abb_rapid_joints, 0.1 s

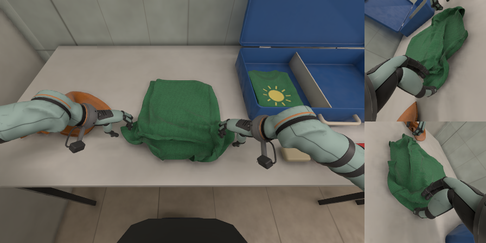R joints 33 56 -27 136 76 -85 44, 413 -146 51, 2 3 -100, 70 71 3, 32, tips 13 17 105, 18 62 105, 3 62 105. L joints 52 80 -51 128 83 -50 25, 444 192 51, 2 -3 -100, -62 78 -3, 32, tips 13 -18 104, 18 -62 105, 3 -62 105. Torso joints 174. Base. Head 0 44. Camera 184 0 497, 55 0 -83, 0 -100 0
T_ROB_R: MoveAbsJ [33.0,56.1,-27.3,136.1,76.2,-85.5,44.3], vmax, fine, tool0;
T_ROB_R: g_MoveTo 31.9;
T_ROB_R: Set_thumb [12.8,17.1,104.7];
T_ROB_R: Set_index [17.7,61.7,105.3];
T_ROB_R: Set_middle [3.3,61.6,104.8];
T_ROB_L: MoveAbsJ [51.8,80.3,-51.5,127.9,83.1,-50.2,24.8], vmax, fine, tool0;
T_ROB_L: g_MoveTo 31.6;
T_ROB_L: Set_thumb [12.9,-17.5,104.1];
T_ROB_L: Set_index [17.6,-61.6,105.2];
T_ROB_L: Set_middle [3.3,-61.9,105.0];
Set_torso [174.1];
Set_base [0.0,0.0,0.0];
Set_head [-0.1,44.0];

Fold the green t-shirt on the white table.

T_ROB_R: MoveAbsJ [32.1,56.1,-27.0,134.8,75.8,-84.0,42.0], vmax, fine, tool0;
T_ROB_R: g_MoveTo 31.7;
T_ROB_R: Set_thumb [13.0,17.2,104.8];
T_ROB_R: Set_index [17.6,61.4,105.4];
T_ROB_R: Set_middle [3.2,61.7,104.8];
T_ROB_L: MoveAbsJ [51.2,79.9,-51.7,127.3,82.3,-49.7,24.3], vmax, fine, tool0;
T_ROB_L: g_MoveTo 31.9;
T_ROB_L: Set_thumb [13.0,-17.2,104.2];
T_ROB_L: Set_index [17.7,-61.1,105.1];
T_ROB_L: Set_middle [3.3,-62.1,105.0];
Set_base [-0.1,0.1,0.0];
